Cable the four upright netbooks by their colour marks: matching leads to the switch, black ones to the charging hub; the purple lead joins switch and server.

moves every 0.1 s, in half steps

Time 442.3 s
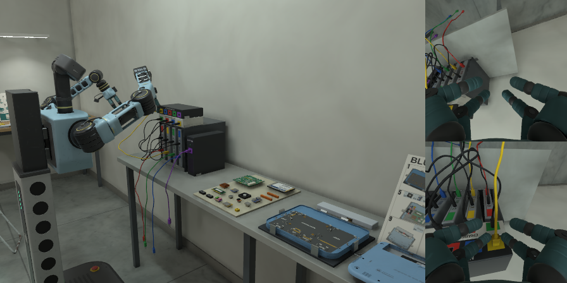C514 R420568691516593533437484576036t519474611i519526611m481517627r481483626e425545603 L366569727550585516469500595037t519527611i519474611m481481631r481518631e275564710

Rm500505502r500496503
Rm500501504r500500504
Rm500497503
Rm500497502r500502502
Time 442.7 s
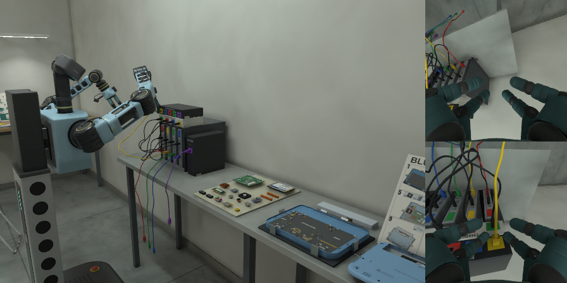C514 R419568691517593533437484576036t519474611i519526611m481519630r481481630e425545603 L366569727550585516469500595037t519527611i519474611m481481631r481518631e275564710

Rm500498501
Rr500501501
Rm500500501
hold
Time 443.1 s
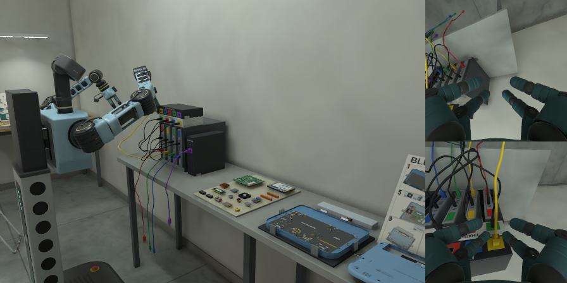C514 R419568691516593533437484576036t519474611i519526611m481518631r481482631e425545603 L366569727550585516469500595037t519527611i519474611m481481631r481518631e275564710

hold
hold
hold
hold
